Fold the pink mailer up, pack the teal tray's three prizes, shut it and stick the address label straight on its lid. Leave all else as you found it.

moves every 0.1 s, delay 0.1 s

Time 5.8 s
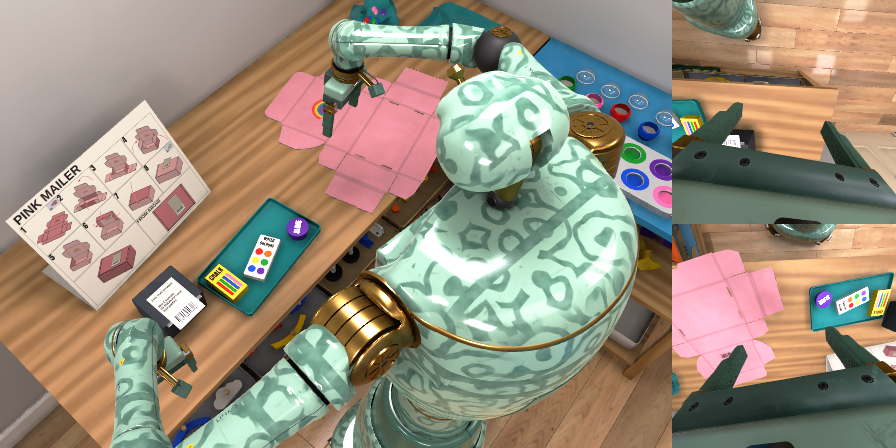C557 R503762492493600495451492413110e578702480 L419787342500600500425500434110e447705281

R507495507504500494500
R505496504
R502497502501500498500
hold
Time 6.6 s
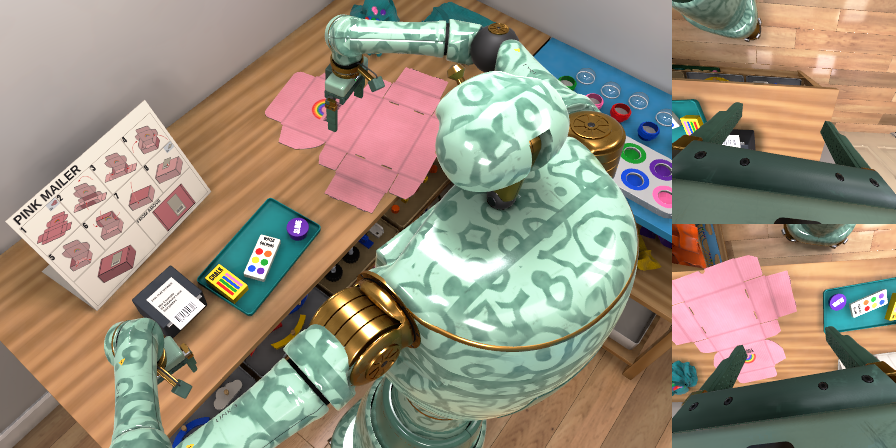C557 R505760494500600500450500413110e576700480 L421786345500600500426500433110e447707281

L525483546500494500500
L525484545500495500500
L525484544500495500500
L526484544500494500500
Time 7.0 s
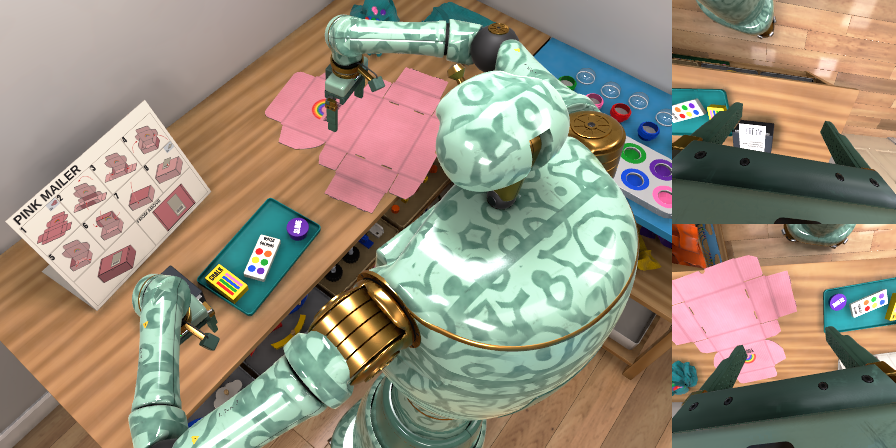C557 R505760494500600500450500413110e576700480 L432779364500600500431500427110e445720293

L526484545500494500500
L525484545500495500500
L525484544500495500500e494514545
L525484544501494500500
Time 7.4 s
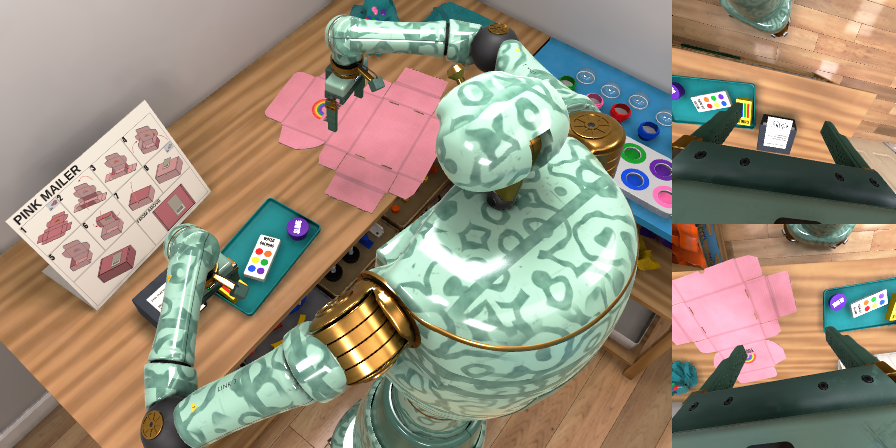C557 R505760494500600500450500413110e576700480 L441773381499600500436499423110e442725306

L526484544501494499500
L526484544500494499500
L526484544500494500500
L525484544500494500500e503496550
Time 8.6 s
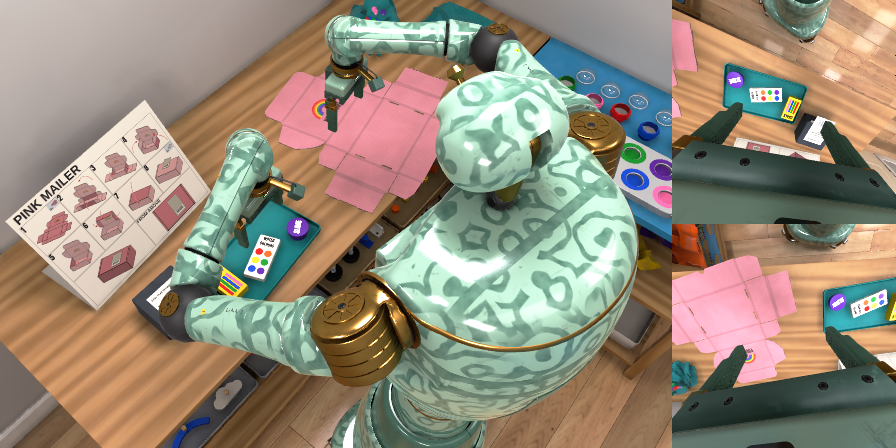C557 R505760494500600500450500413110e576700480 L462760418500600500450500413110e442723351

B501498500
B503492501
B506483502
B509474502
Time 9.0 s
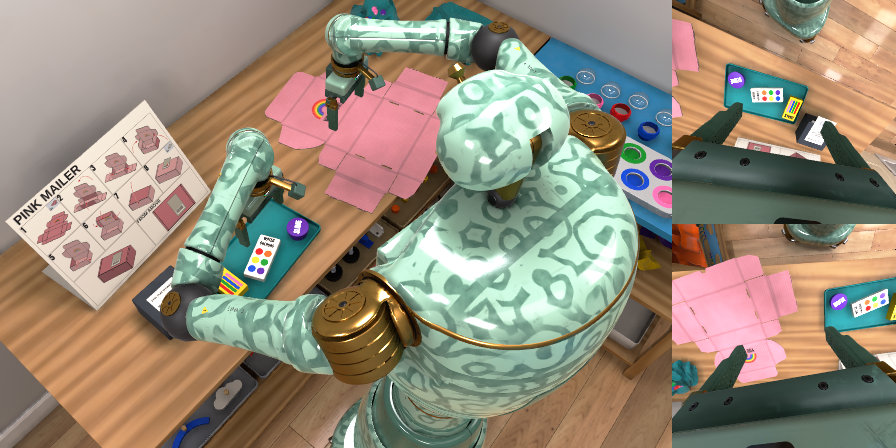C557 R506760496501600500450500413110e577700481 L463760420500600500450500413110e443723352

B512466503
B515458504
B517451505
B519445505
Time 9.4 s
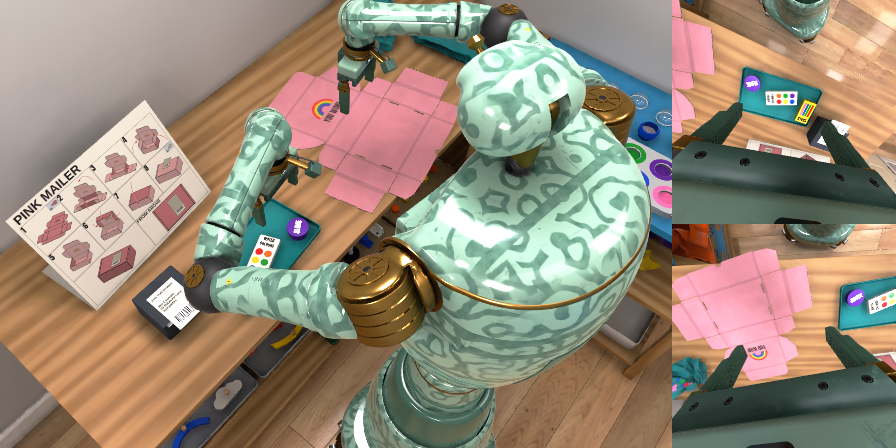C557 R513760510500600500451500413110e583700494 L471760434500600500451500413110e450723364

B521441505
B522437506
B523434506
B524433506
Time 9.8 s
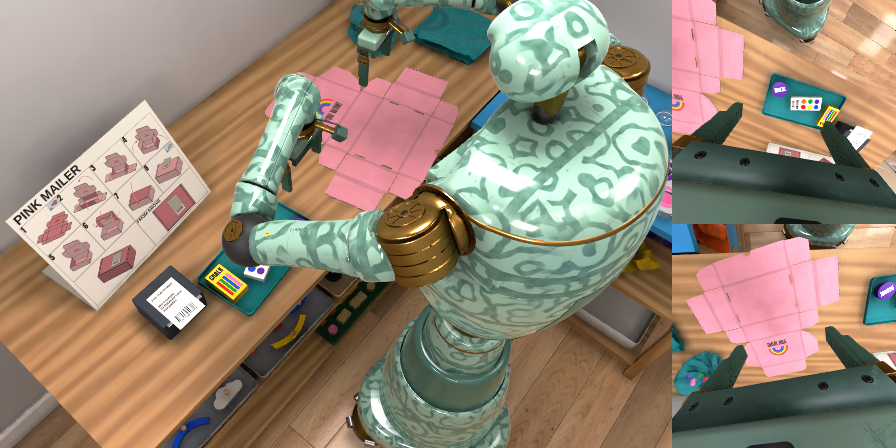C557 R524760533500600500453500412110e594700517 L483760456500600500452500412110e463723385

R501500500 B524434506
B523436506
B522438506
B520442505
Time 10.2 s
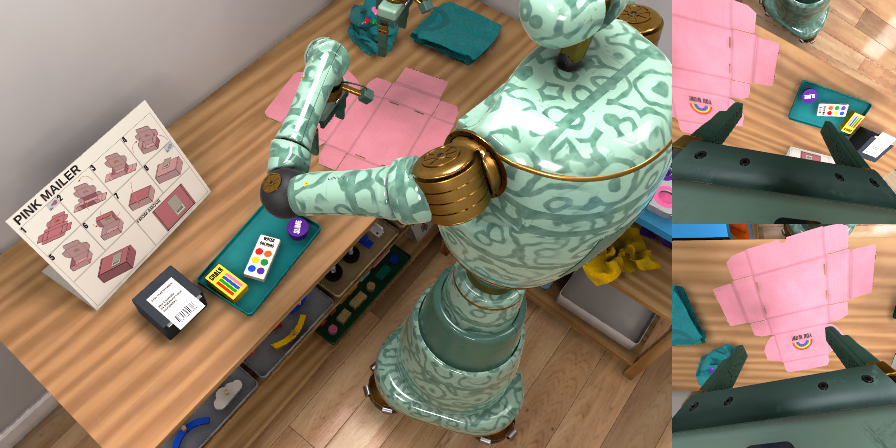C557 R536761559500600500454500411110e606700544 L496760481500600500454500411110e478723410

B518447504
B516454504
B514461504
B511468503
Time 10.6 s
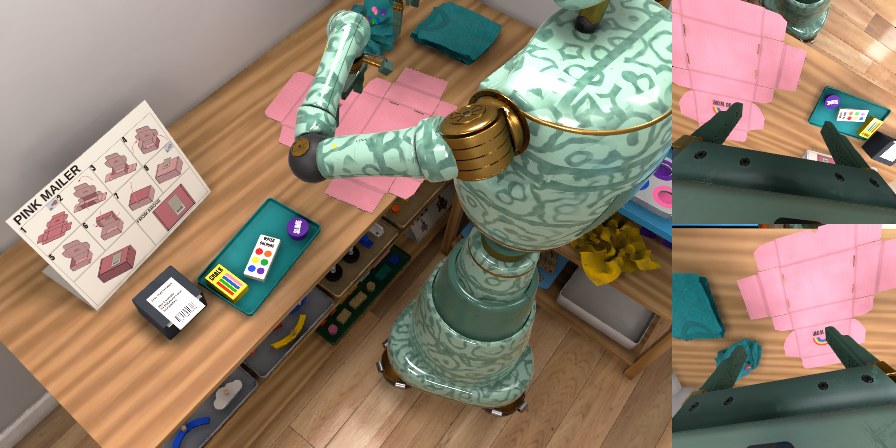C557 R545761579500600499456500410110e615700566 L506760500499600500455500411110e489723429

B508477502
B505486501
hold
hold
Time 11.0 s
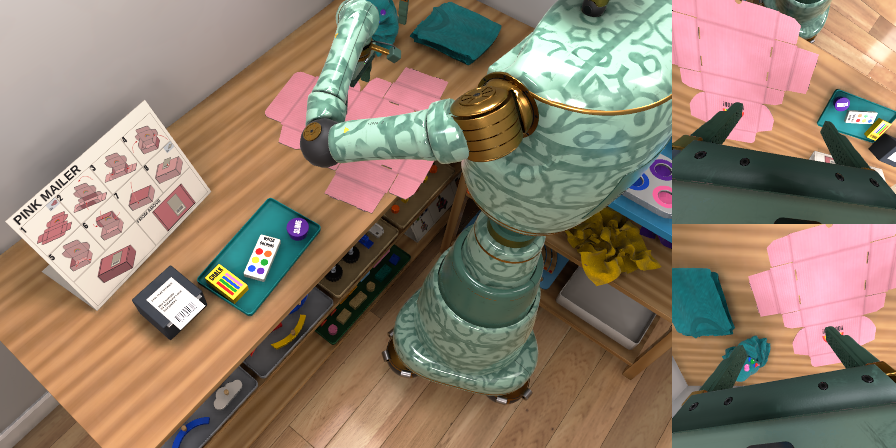C557 R549761587500600499456500410110e619700576 L510760508499600500456500410110e494723439

B500500500
R500501499 L500501499e497497500
R501506501e500507501 L501506501e492492499
R501512501e500514501 L501512501e489491499
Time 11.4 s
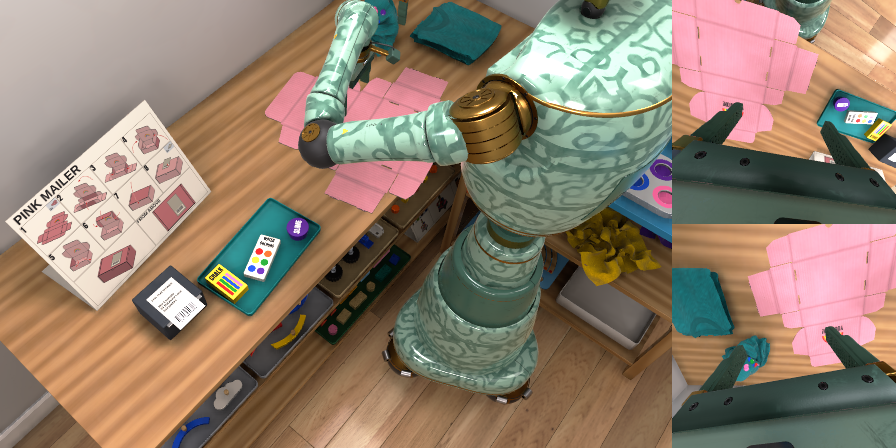C557 R548761586500600500456500410110e620701576 L510761508500600500456500410110e494723439

R500518500e500519502 L500517499e489496500
R500522499e500523502 L500522499e490503500
R500525499e500525503 L500525500e492507501
R500524500e500524503 L500524500e493510501
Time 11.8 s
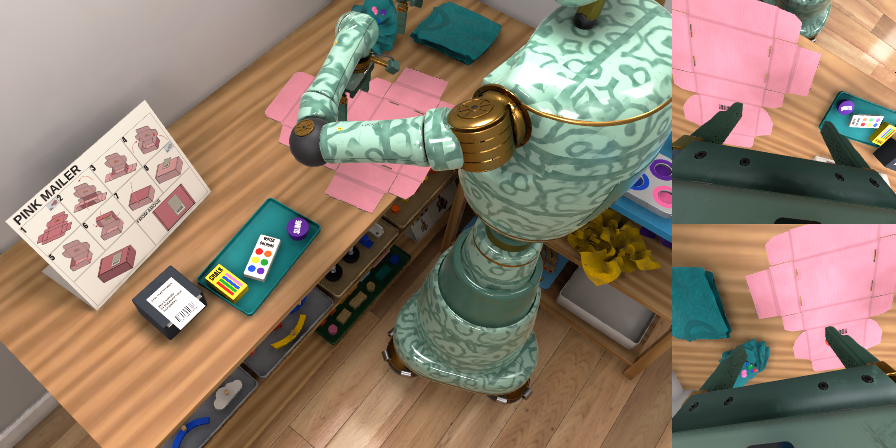C557 R548771586500600500456500410110e620711577 L510771508499600500456500410110e489722439

R501522500e500523503 L500521500e494512501
R500518500e500520504 L500518500e494511502
R500521500e500521504 L500521499e494513502
R501522500e500523504 L501522499e494515502
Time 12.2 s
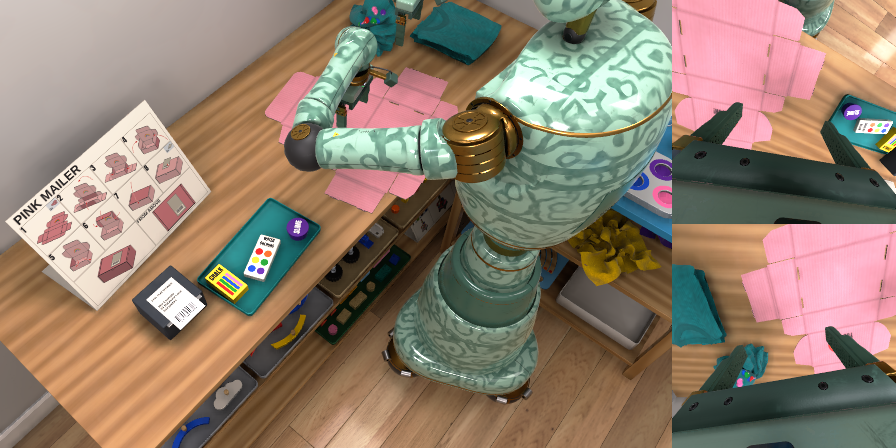C557 R548779586500600500456500410110e620718578 L510779508499600500456500410110e487726439

R501521500e500522504 L500520500e495514502
R500518500e500519504 L500518500e495513503
R500519499e499520504 L500519499e495513503
R501521499e500521504 L501520499e495514503
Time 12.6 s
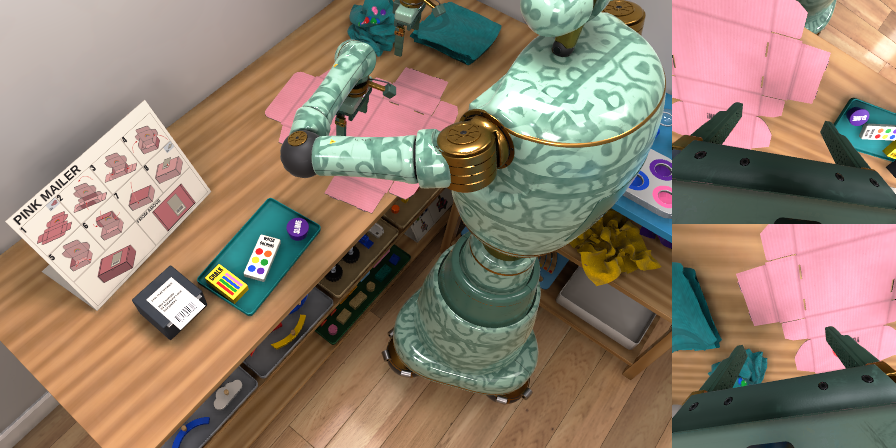C557 R548788586500600500456500410110e620727580 L510788508499600500456500410110e484732440

R500519500e500519505 L500518500e495514503
R500517500e500519505 L500518500e494514503
R501519499e500521505 L500519500e494514503
R501519500e500520505 L501519500e494514503
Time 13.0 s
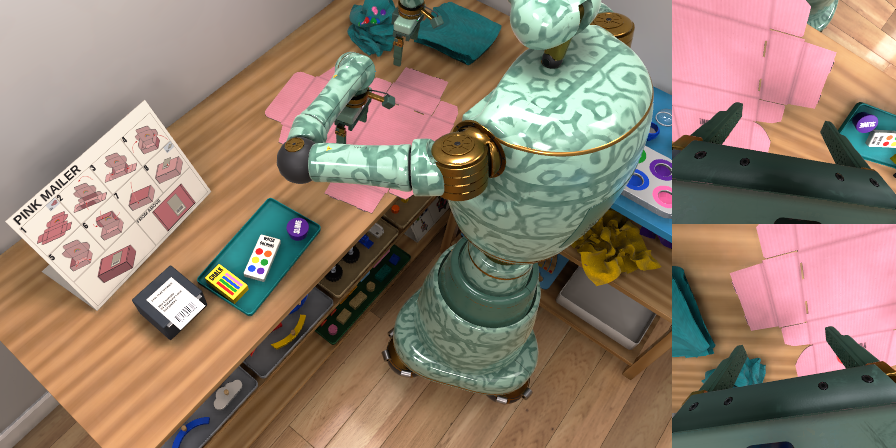C557 R548797586500600500456500410110e620736582 L510797508500600500456500410110e482738441

R500519500e500519506 L501519499e494513503
R500518499e500519506 L500519499e493512504
R500516499e500518507 L500516499e493510504
R501510500e500514506 L500511500e494506504
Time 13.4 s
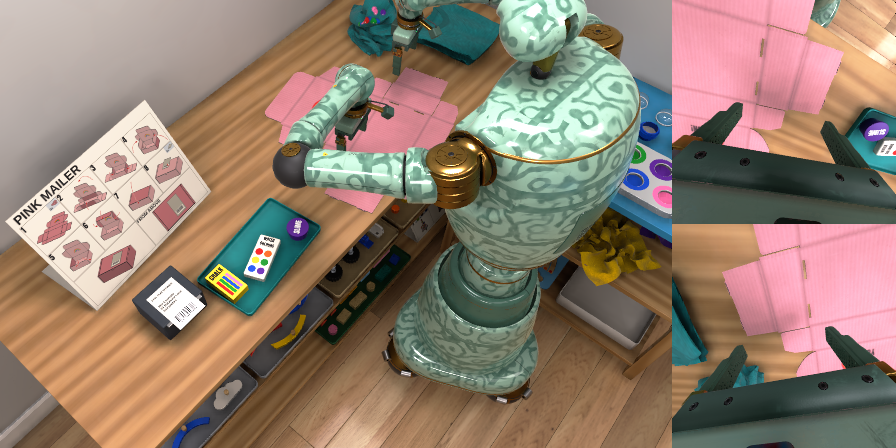C557 R548806586500600500456500410110e620746585 L510806508499600500456500410110e479745443

R501504500e500506504 Le496499503
hold
hold
L501501499
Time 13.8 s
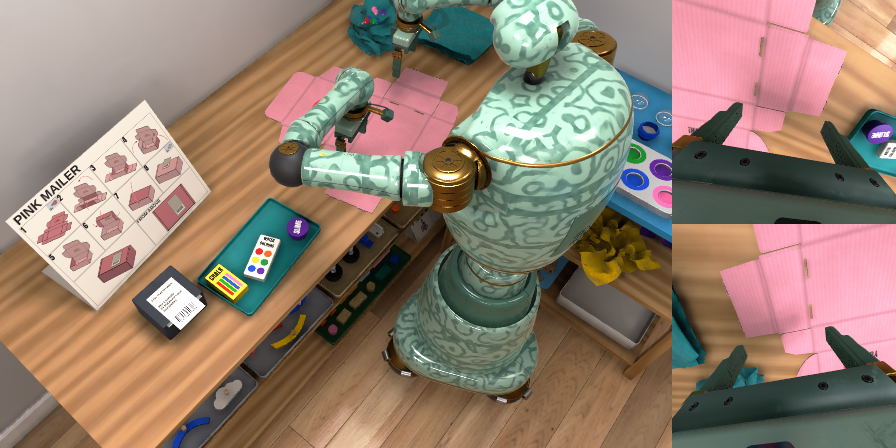C557 R548807586500600500456500410110e621748586 L510806508499600500456500410110e478744443

hold
R500501499500500500460 L501501500500500500460
R500514497500500500460 L501513502500500500460
R500534493500501500460 L501533506500501500460
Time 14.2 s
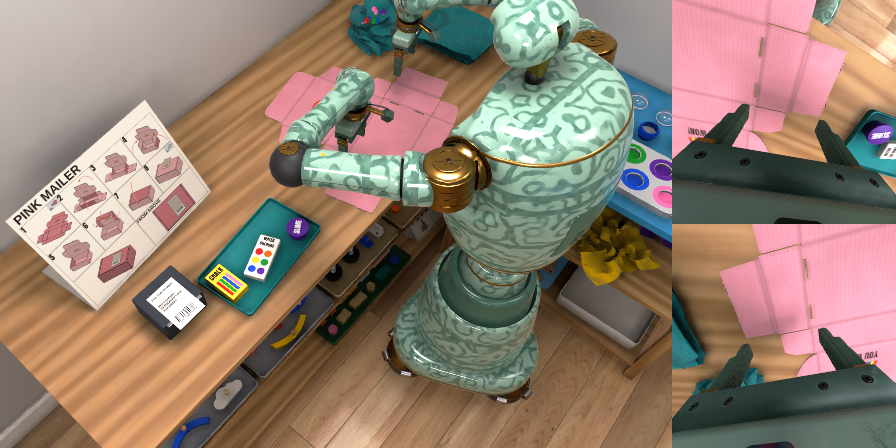C557 R548807586500600500456500410077e620748586 L510807508499600500456500410078e478744443

R500547492500501500460 L502546508500501500460
R498546493500501501460 L503546508500500500460
R498537494500500501463 L503538505500500500463
R499527496 L502528503
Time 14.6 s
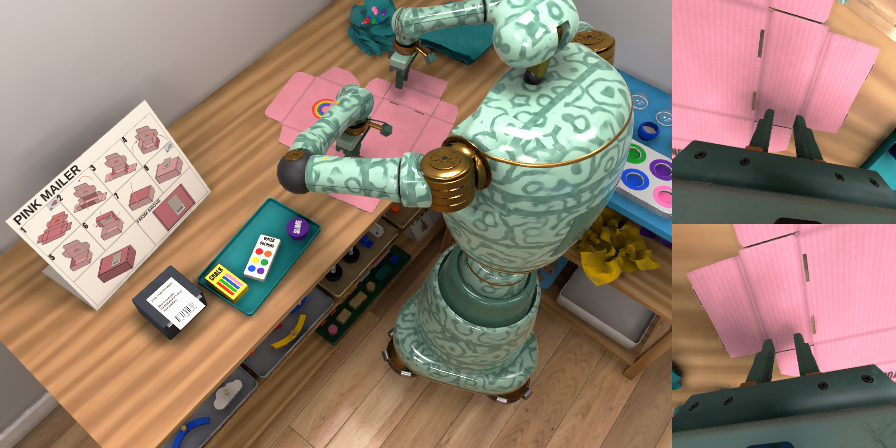C557 R548826583500600499455500411014e619757584 L511825511500600499455499411014e481755447

R499518498 L501519501
R500512499 L501512500
R500508499 L501507500
R501505500 L500505500
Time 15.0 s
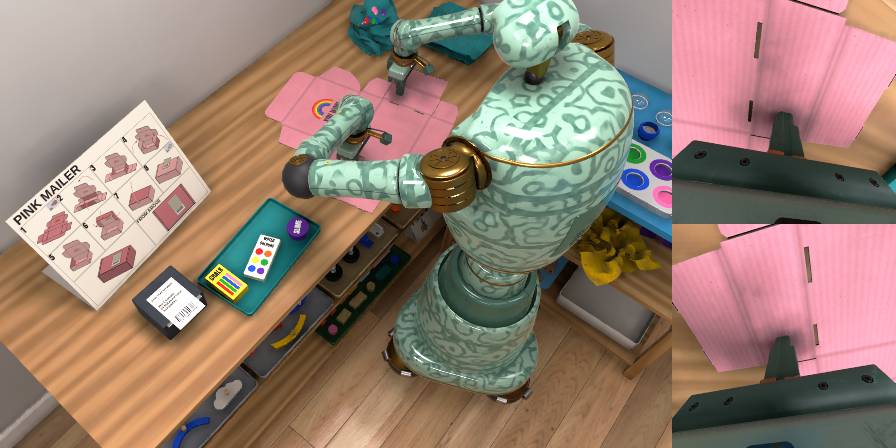C557 R547833583500600500455500411000e618762581 L511833512500600499455499411000e483760448

R500505500 L500505500
hold
hold
R500504500500502499500 L497505502500501499500
R499504500500503500500 L492504504500503499500
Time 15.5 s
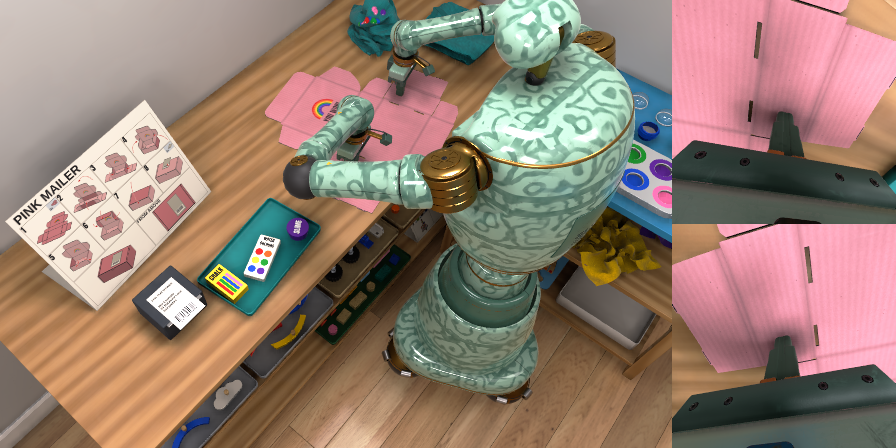C557 R547833583500600500455500411000e618762581 L511833512500600500455500411000e483761447

R498504500500505500500 L484504508500505500500
R496504501499507500500 L478504511500507501500
R495504500499508500500 L475504513500509501500
R495504500500509500500 L472504515500509500500
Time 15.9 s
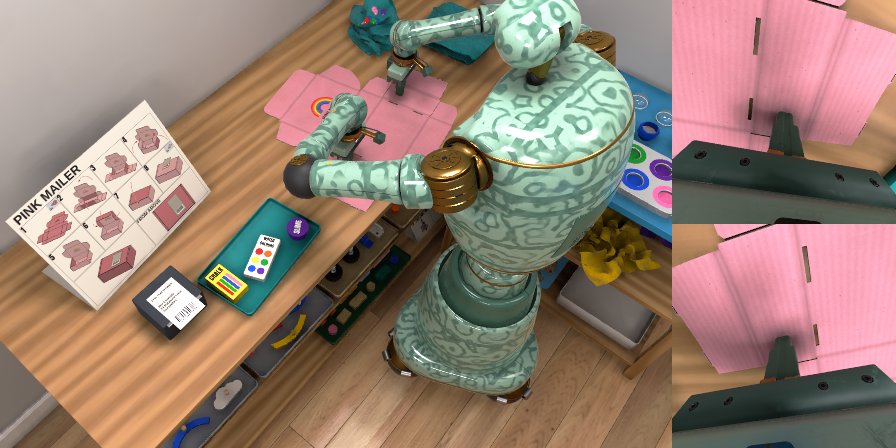C557 R547833583500600500449500414000e617762581 L506833514500600500449500414000e483760448

R495504499500510500500 L471504516500509500500
R494504499500510500500 L472504516500509501500
R494504499500509500500 L473504515500509500500
R493504499500509500500 L474504515500509500500
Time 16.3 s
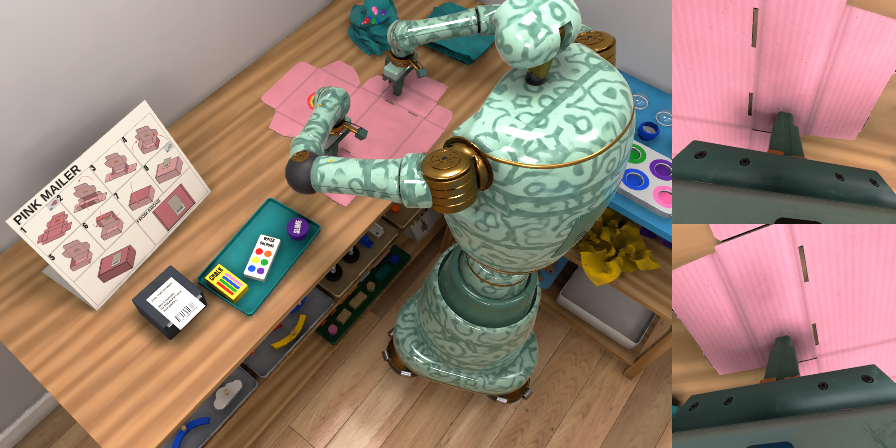C557 R545833583500600500438500422000e615762580 L496833520500600500438500422000e484760451

R494504498500508500500 L478504512500507501500
R495504498499506500500 L484504509500505500500
L488504507500504500500
R498503499500502501500 L493503504
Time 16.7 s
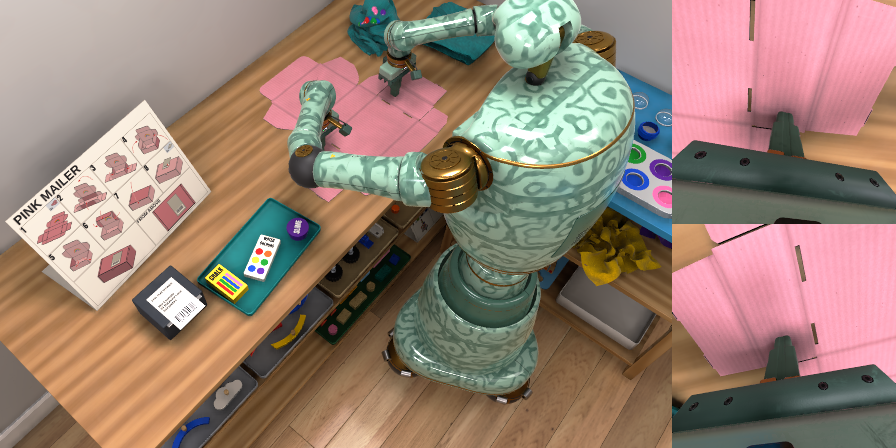C557 R543833582500600500430500429000e613762580 L487833525500600500430500429000e485761455

R498497500 L496498502
R498490503 L494492502
R497484518500500500500 L481485503
R497483534 L466483504
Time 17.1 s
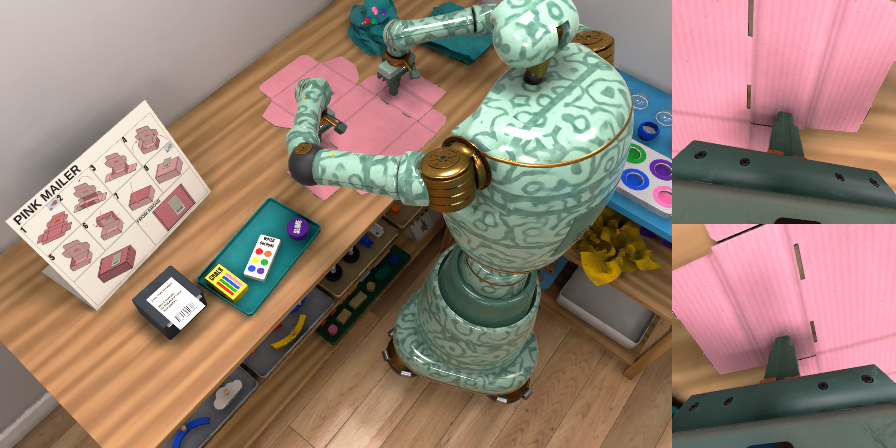C557 R542832583500600500428500430000e613761580 L484832527500600499428500430000e485760456

R496491546 L454491506
R495500548 L453500507
R497502531 L470502504
R499500511 L489500501
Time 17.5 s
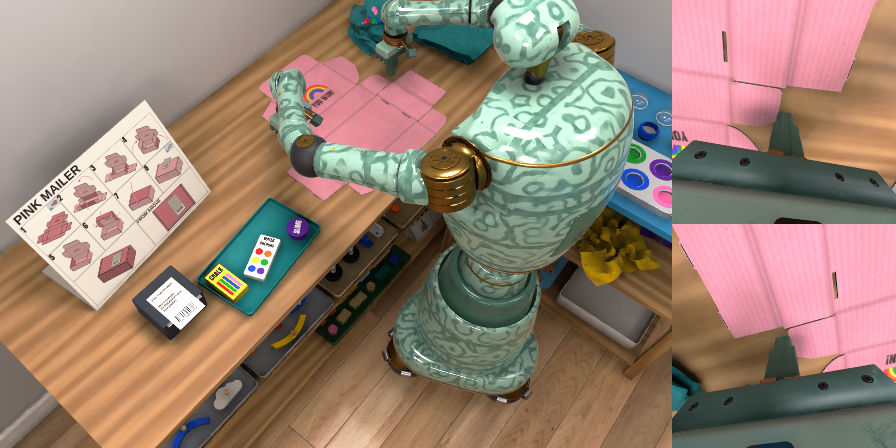C557 R540828600500600499428500430000e608759579 L467828529501600499429500430000e487758461

hold
hold
R499505503500497500500 L506504492500497501500
R499509505500494500500 L510508485500494501500
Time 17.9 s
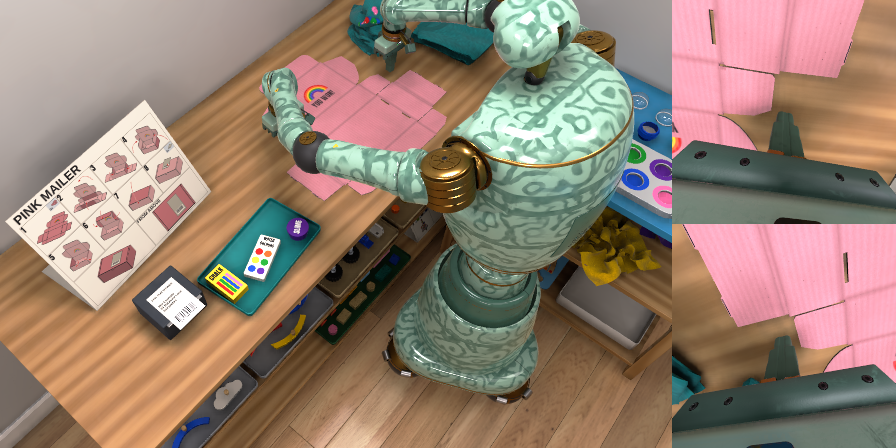C557 R540828603500600500428500430000e607759578 L464828529500600500428500430000e488758462

R499511503501495500500 L508511487
R500511501 L504512494
R501511500500500500500 L501511499
R501509500 L501509500
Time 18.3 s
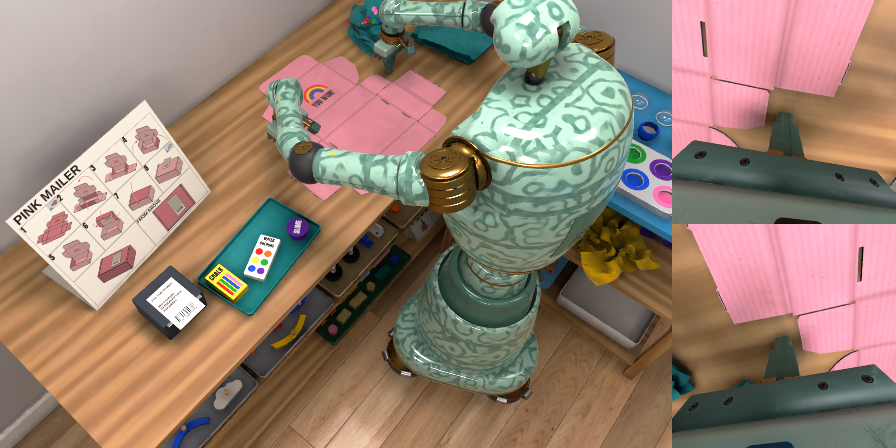C557 R540833604500600500433500426000e604761576 L467833525499600500432499426000e486761457

R500506499 L501506500
R500506499 L501506500
L501507500
hold
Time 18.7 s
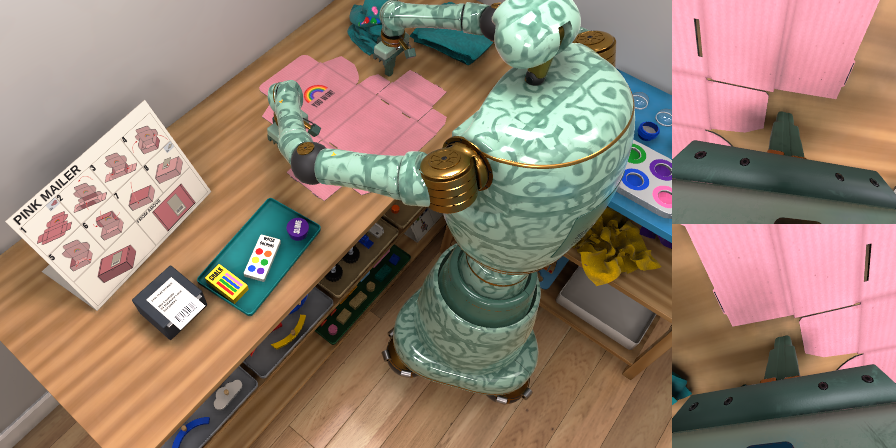C557 R540834604500600500433500426000e604761575 L467833525499600500432500426000e487761458

hold
R497504495 L506504503
R495502490 L510502506
R493502487 L513501508
R494502490 L510501507501500499500
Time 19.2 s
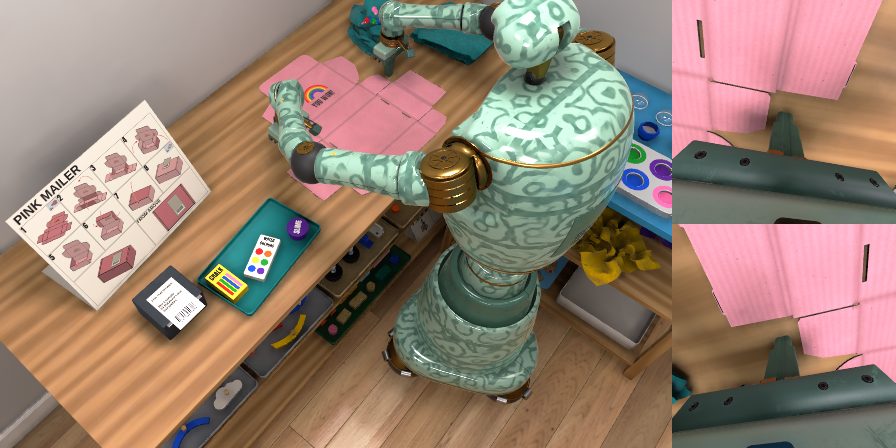C557 R539834603501600501433501426000e604762576 L468833526499600499432499426000e487761458

R495502493
R497501496 L503500502
R498496496 L502496502
R498491496 L502491502
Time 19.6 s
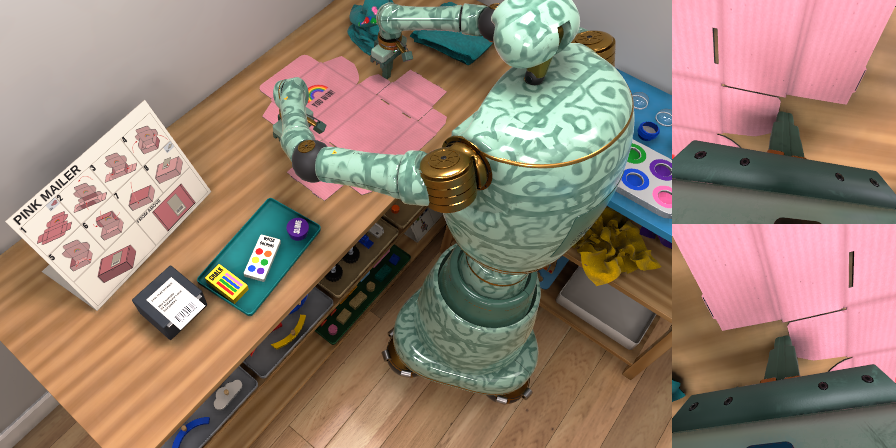C557 R538834601500600500433501426000e603762575 L471833527500600500432500426000e487761459

R497485496 L504485503
R495483494 L505482505
R494482492 L506482507
R493483492 L507483507
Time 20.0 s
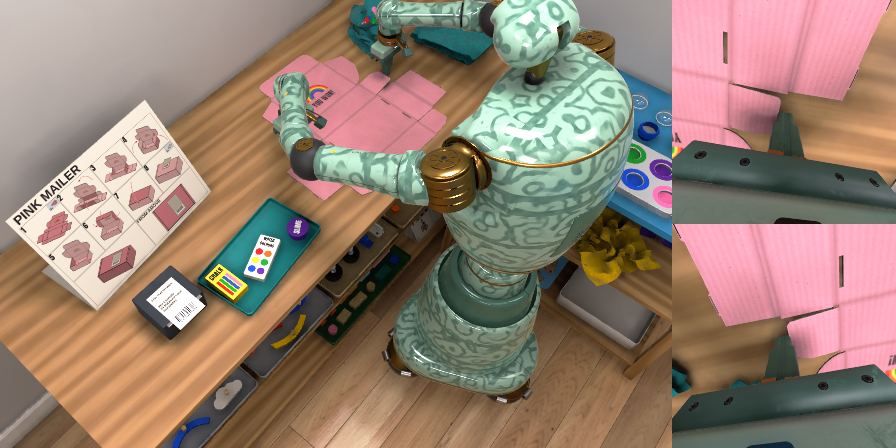C557 R537829600501600501433501426000e604760576 L471828528499600499433499426000e486759459

R497489497 L503489502
R503498503 L497497496
R508513508497500503500 L492513491503500497500
R509524509494500505500 L492524490506500495500
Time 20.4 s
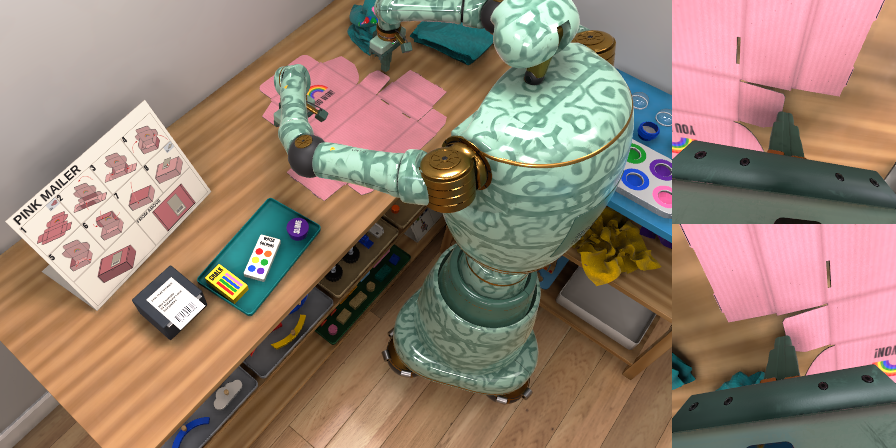C557 R537825600500600500433500426000e604758577 L472824528500600500432500426000e485756458

R506523506494500505500 L495523494506500495500
R501514501496500505500 L499514499505500496500
R497506496496500505500 L503506503504500496500
R495501493495500505500 L506501505505500495500
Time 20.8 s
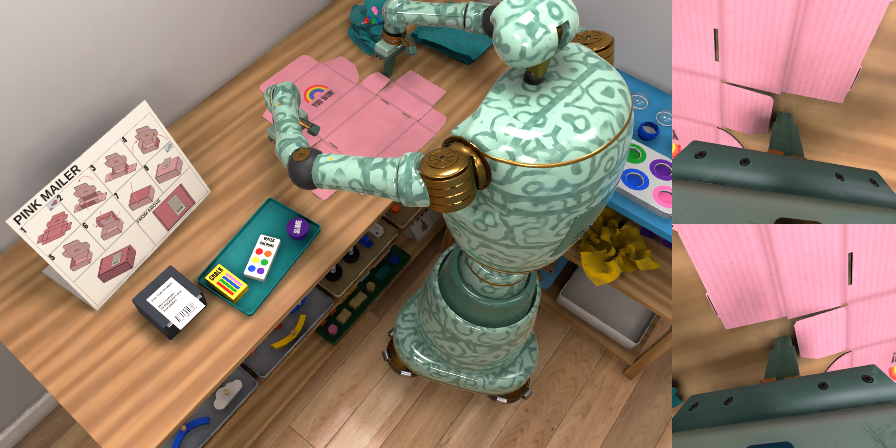C557 R539833602494600492433490426000e607763577 L469833526507600507433510427000e485762454

R495495493492500507500 L507495506508500493500
R495490494490500509500 L505490505511500491500
R494485493490500510500e509497505 L506485506511500490500
R492483490491500509500 L509482509509500492500
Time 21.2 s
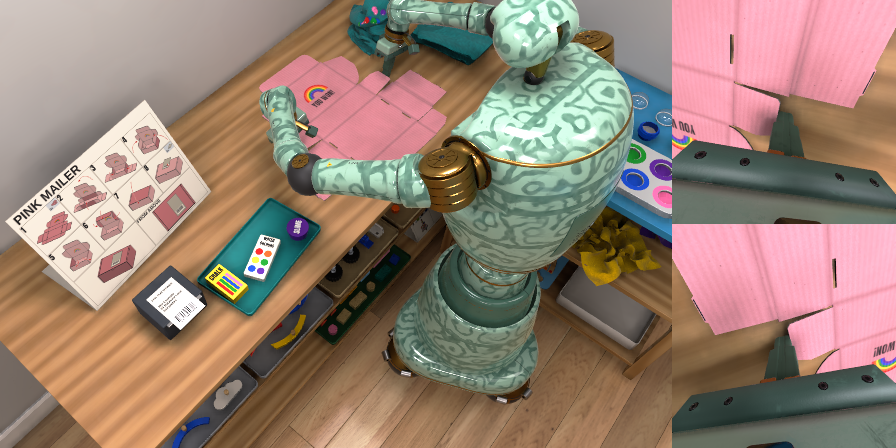C557 R537832600484597482435476428000e609764577 L471831528516597518434524429000e485763451

R489484487494500505500 L512484512505500495500
R487487485498500501500 L515488515501500498500
R485489484505500496500 L515490516496500504500e501489518
R486490484510500491500 L515490515490500509500
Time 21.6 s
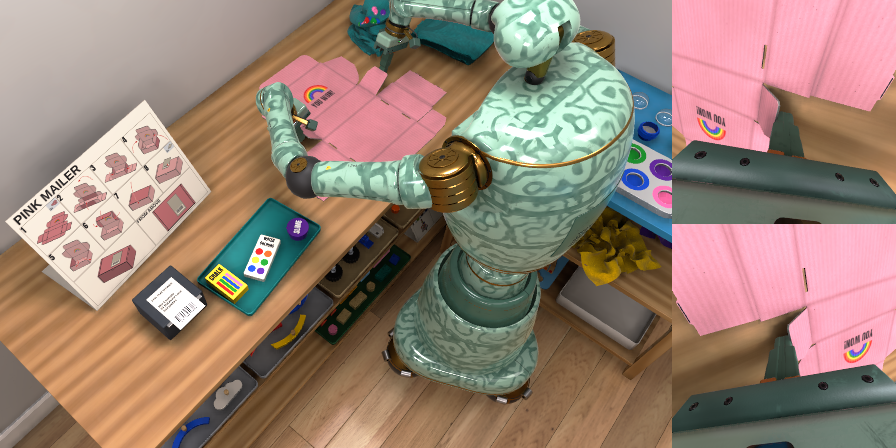C557 R533826596476594474437465431000e610762578 L475825533524594526437535431000e484763450

R486492483512500488500 L515491515487500512500
R485494483513500488500 L515494516487500512500
R485498483513500489500 L515498517488500512500
R485502482511500490500 L516501517489500510500
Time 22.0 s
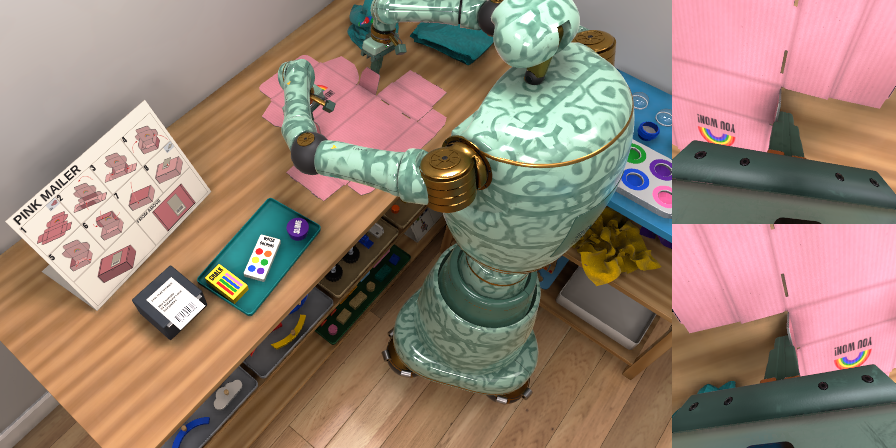C557 R527822589491599490433486427000e601757575 L482821539509599510433514427000e488756463

R485507483506500494500 L516507516493500506500
R486511484 L515511515
R490515488 L512515512
R492516491 L509516508
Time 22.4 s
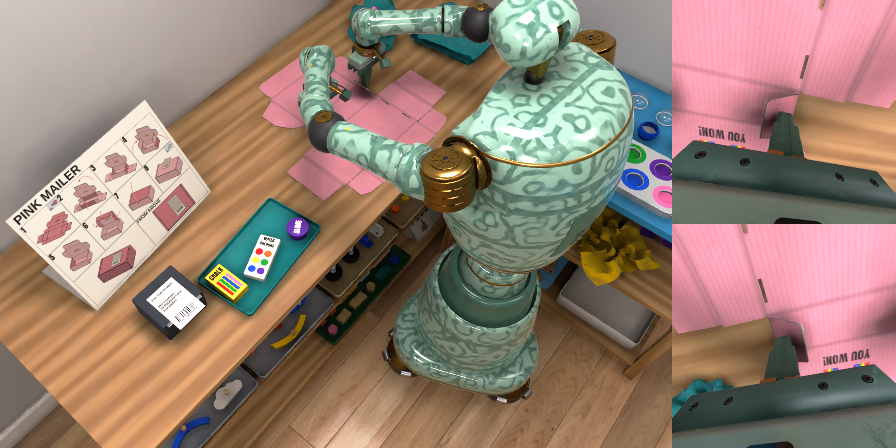C557 R520825582500600500433500426000e590757567 L488824546500600499433499426000e497756476

R495515494 L505515505
R497513496 L503513503
R500508498 L501507501
R500501499 L501501500
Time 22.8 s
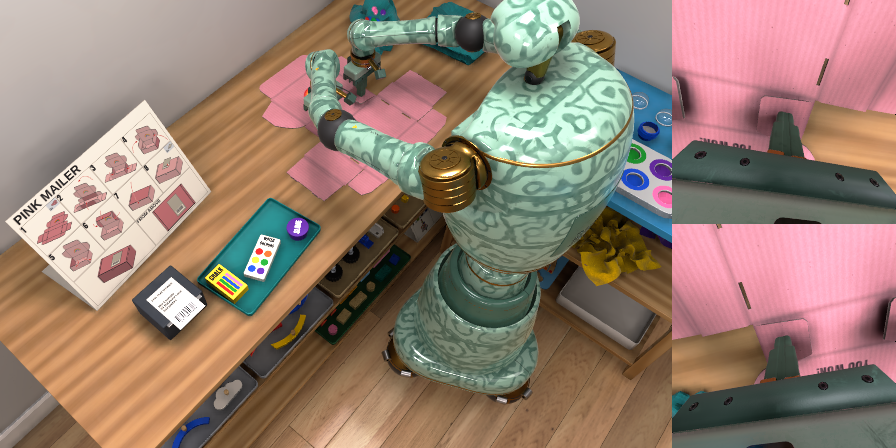C557 R518831579500600500433500426000e586760562 L491831549500600499433500426000e501759480

R500492499 L501492500
R499482499 L501482501
R499470499 L502470502
R499464498 L502464502
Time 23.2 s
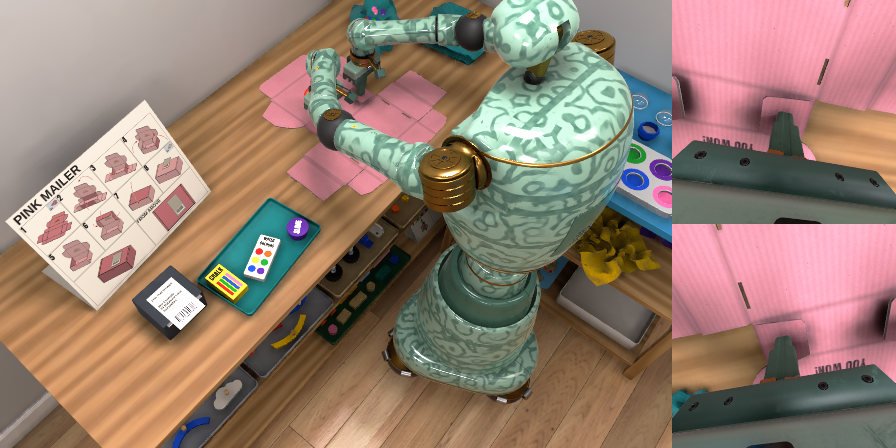C557 R517828579500600500433500426000e587759564 L491828550500600500433500426000e500758479

R499467498 L502467501
R503474498e505485510 L502474497
R522482499 L502482478
R543487499 L505487457e466491457
